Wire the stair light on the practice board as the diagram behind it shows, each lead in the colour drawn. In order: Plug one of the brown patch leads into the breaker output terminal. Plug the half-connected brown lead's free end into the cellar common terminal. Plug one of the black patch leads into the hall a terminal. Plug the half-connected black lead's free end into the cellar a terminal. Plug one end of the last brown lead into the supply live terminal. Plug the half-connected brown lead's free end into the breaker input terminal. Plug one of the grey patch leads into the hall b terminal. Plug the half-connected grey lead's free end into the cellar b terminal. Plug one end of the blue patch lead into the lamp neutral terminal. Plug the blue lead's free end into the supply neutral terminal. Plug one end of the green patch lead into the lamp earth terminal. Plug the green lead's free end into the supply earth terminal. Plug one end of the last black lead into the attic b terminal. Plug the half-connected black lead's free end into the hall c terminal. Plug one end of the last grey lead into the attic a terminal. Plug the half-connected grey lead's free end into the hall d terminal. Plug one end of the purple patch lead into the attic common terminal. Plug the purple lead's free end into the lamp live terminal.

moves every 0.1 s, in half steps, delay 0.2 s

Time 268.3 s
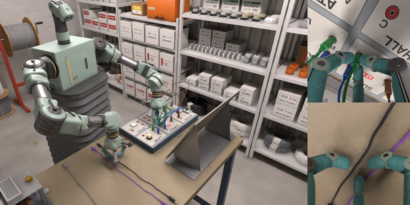C530 R451712466499600500427500431028t500478633i519511633m481511633e405621423 L508696526507596474472527592013t500511644i514492646m486491646e492652610

Rt500504500i496497500m505497500 L495382520t500505502
Rt500504500i496497500m505497500 L495372520
Rt500504500i496498500m504497500 L495368516
Rt500504500i496498500m504498500 L493366512
Rt500504500i496498500m504498500 L494368508
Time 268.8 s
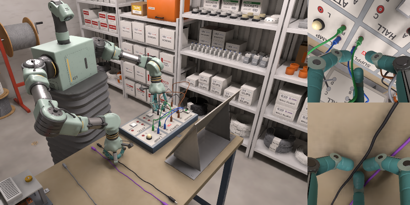C530 R451713466500600500427500431014t500484633i513507632m489507633e405622423 L507673530507596474472527592027t500521646i519489646m481489646e497639612

Rt500504500i496498500m504498500 L496376504
Rt500504500i496498500m504498500 L498402502
Rt500504500i496498500m504498500 L498432500
Rt500505500i496498500m504497500 L498464500
Rt500505500i495497500m505497500 L498484500t500501500
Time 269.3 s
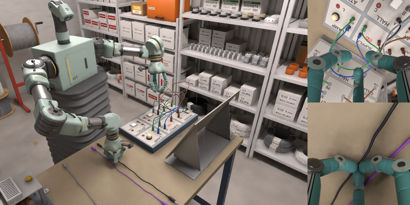C530 R451713466500600500428500431002t500489633i508505632m494504633e405622423 L506645532507596474472527592027t500521646i519489647m481489646e503620610

Rt500501499i499499499m501499499
Rt500504497i495497496m505497496
Rt500507495i492495493m508495493
Rt500508495i490494493m510494493
hold
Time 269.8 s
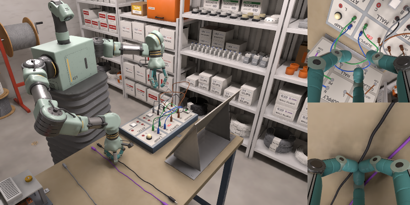C530 R451713466500600500427500431000t500490634i507504634m494504634e405622423 L506640532507596474472527592028t500522646i519489647m481489646e503617609

hold
hold
R496496500 Lt500504500i504498500m496498500
R498484500500502500500 Lt500511500i510495500m490495500
R502458496502510496500 Li509495500
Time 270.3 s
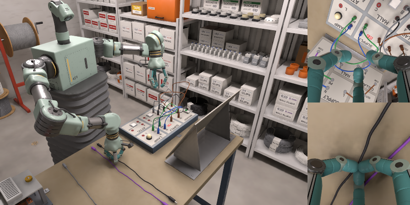C530 R451713466500600500428500431000t500491634i507504634m494504634e405622423 L506640532507596474472527592028t500522646i519489647m481489646e503617609

R508426492506518492500m510494492
R517392483509534484500
R529368475513548477500
R540356464517558473500
R550354458519562473500
